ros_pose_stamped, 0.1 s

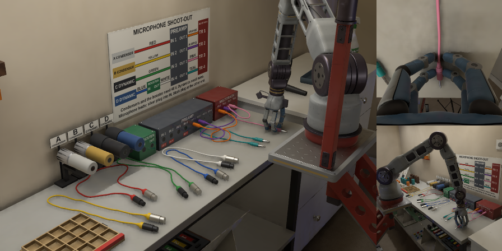R 572 -343 14, 3 0 -100, 3 -100 0, 14, tips 19 -15 146, 18 15 146, -18 14 145, -18 -14 145. Base. Camera -308 1359 866, 56 -72 -41, -79 -62 0
pose: {position: {x: 0.5715, y: -0.3426, z: 0.0138}, orientation: {x: 1.000, y: 0.014, z: 0.015, w: 0.001}}
gripper: {position: 0.0140}
thumb: {thumb_x: 0.0186, thumb_y: -0.0152, thumb_z: 0.1461}
index: {index_x: 0.0184, index_y: 0.0147, index_z: 0.1461}
middle: {middle_x: -0.0184, middle_y: 0.0137, middle_z: 0.1452}
ring: {ring_x: -0.0184, ring_y: -0.0135, ring_z: 0.1452}
base: {forward: 0.0000, left: 0.0000, turn_left: 0.000}

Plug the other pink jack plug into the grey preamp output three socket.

pose: {position: {x: 0.5714, y: -0.3420, z: 0.0100}, orientation: {x: 1.000, y: 0.014, z: 0.017, w: 0.000}}
gripper: {position: 0.0087}
thumb: {thumb_x: 0.0186, thumb_y: -0.0112, thumb_z: 0.1471}
index: {index_x: 0.0184, index_y: 0.0108, index_z: 0.1471}
middle: {middle_x: -0.0184, middle_y: 0.0178, middle_z: 0.1471}
ring: {ring_x: -0.0184, ring_y: -0.0165, ring_z: 0.1471}
